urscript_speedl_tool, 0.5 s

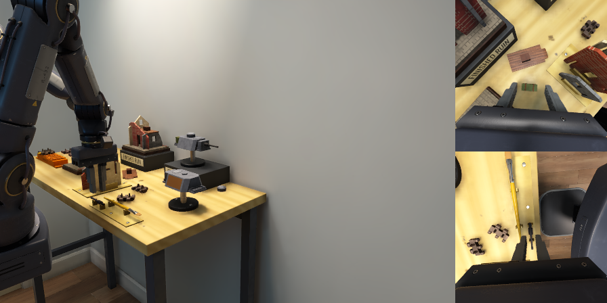R -362 325 894, -1 100 -1, -68 -1 -74, 18. L -449 319 1202, 37 93 -3, -8 0 -100, 57. Base. Camera 389, 0 24 97, 100 -1 0

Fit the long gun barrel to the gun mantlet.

speedl(in_tool([0.001, 0.000, 0.000, 0.00, 0.00, 0.00]), a=5) # right
rq_move(214) # right
speedl(in_tool([-0.010, -0.005, 0.006, 0.00, 0.01, -0.02]), a=5) # left
rq_move(124) # left
set_base([0.000, 0.000, 0.000])
